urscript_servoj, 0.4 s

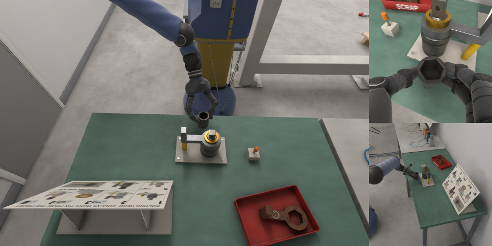R joints 117 39 -124 122 -40 -30 -126, 827 -101 939, 66 24 -71, 34 -94 0, 43, tips 0 -33 176, 15 33 178, -15 33 177. Torso joints 595. Base. Camera 1331 -134 1634, -56 -6 -83, -7 100 -2
servoj([2.0347, 0.6762, -2.1717, 2.1270, -0.7060, -0.5184, -2.1959])
rq_move(183)
set_thumb([0.000, -0.033, 0.176])
set_index([0.015, 0.033, 0.178])
set_middle([-0.015, 0.033, 0.177])
set_torso([0.595])
set_base([0.000, 0.000, 0.0000])

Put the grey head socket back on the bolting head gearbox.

servoj([2.1429, 0.6660, -2.1254, 2.0587, -0.7559, -0.3460, -2.2059])
rq_move(208)
set_thumb([0.000, -0.001, 0.164])
set_index([0.015, 0.008, 0.170])
set_middle([-0.015, 0.008, 0.170])
set_base([0.000, 0.000, 0.0004])
